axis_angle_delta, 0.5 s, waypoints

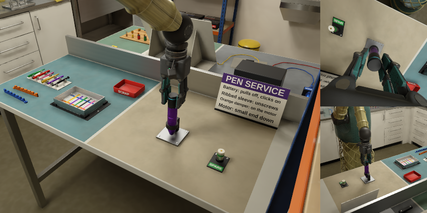R 833 -261 165, -1 1 -100, -10 99 1, 38. Base. Camera 193 -623 632, 69 45 -56, 55 -84 1

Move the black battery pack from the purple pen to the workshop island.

position: 0.1 0.0 0.9; gripper: 2.0
base: 0.0 0.0 0.0
